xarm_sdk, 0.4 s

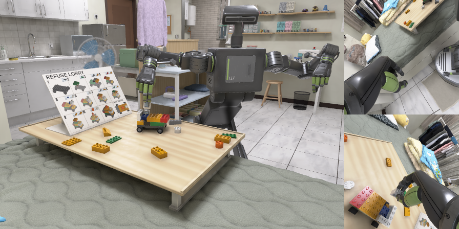R 308 -513 274, 1 -14 -99, 98 -19 3, 11, tips 15 34 124, 24 59 125, 6 60 125, -10 43 56, -22 42 51. L 233 358 275, -1 0 -100, -64 77 0, 6, tips 15 -32 125, 16 -62 125, 6 -43 75, -10 -40 66, -22 -39 60. Base. Camera 1380 -559 529, -95 14 -29, 14 99 0
right.set_servo_cartesian([307.6, -512.6, 274.3, 178.0, 7.7, 78.8])
right.set_gripper_position(99)
right.move_thumb(14.8, 33.5, 124.0)
right.move_index(23.7, 59.4, 125.1)
right.move_middle(6.4, 59.9, 125.1)
right.move_ring(-9.7, 43.1, 55.8)
right.move_little(-21.8, 42.0, 50.9)
left.set_servo_cartesian([233.4, 357.7, 275.4, 179.8, -0.2, -139.9])
left.set_gripper_position(52)
left.move_thumb(14.7, -31.7, 124.6)
left.move_index(15.6, -61.7, 125.1)
left.move_middle(6.3, -43.4, 74.8)
left.move_ring(-10.0, -40.1, 66.4)
left.move_little(-21.6, -38.8, 60.1)
base.move(0.0, 0.0, 0.0)

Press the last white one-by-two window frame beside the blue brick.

right.set_servo_cartesian([284.0, -522.7, 261.4, 178.3, 8.3, 72.6])
right.set_gripper_position(0)
right.move_thumb(15.8, 45.5, 119.9)
right.move_index(22.8, 54.4, 123.1)
right.move_middle(6.1, 54.8, 123.1)
right.move_ring(-9.8, 43.3, 55.7)
right.move_little(-21.5, 42.0, 50.9)
left.set_servo_cartesian([233.7, 357.8, 275.3, 179.8, -0.3, -139.9])
left.set_gripper_position(54)
left.move_thumb(14.5, -32.0, 124.6)
left.move_index(15.5, -62.7, 125.2)
left.move_middle(6.2, -43.3, 74.9)
left.move_ring(-9.8, -40.1, 66.0)
left.move_little(-21.4, -38.8, 60.2)
base.move(-0.1, -0.1, 0.0)
